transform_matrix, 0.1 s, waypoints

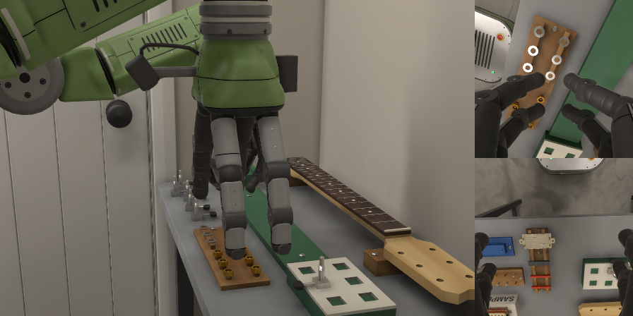R 371 -115 1055, 0 0 -100, 0 100 0, 126, tips 18 -74 147, 18 74 147, -18 74 147, -18 -74 147. L 461 253 966, 0 -1 -100, 94 34 0, 18, tips 18 17 147, 18 -17 147, -18 -17 146, -18 17 146. Base. Camera 258 -579 1222, 23 94 -24, 97 -24 0
right matrix: -1.000 0.000 -0.002 0.371 0.000 1.000 0.001 -0.115 0.002 0.001 -1.000 1.055; gripper: 0.126; thumb: 0.018 -0.074 0.147; index: 0.018 0.074 0.147; middle: -0.018 0.074 0.147; ring: -0.018 -0.074 0.147
left matrix: -0.345 0.939 -0.001 0.461 0.939 0.345 -0.012 0.253 -0.012 -0.005 -1.000 0.966; gripper: 0.018; thumb: 0.018 0.017 0.147; index: 0.018 -0.017 0.147; middle: -0.018 -0.017 0.146; ring: -0.018 0.017 0.146
base: 0.000 0.000 0.000

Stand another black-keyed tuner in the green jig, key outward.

right matrix: -1.000 0.000 -0.001 0.371 0.000 1.000 0.000 -0.114 0.001 0.000 -1.000 1.056
left matrix: -0.694 0.720 -0.005 0.449 0.720 0.694 -0.003 0.320 0.001 -0.006 -1.000 0.964; index: 0.018 -0.018 0.146; ring: -0.018 0.017 0.147
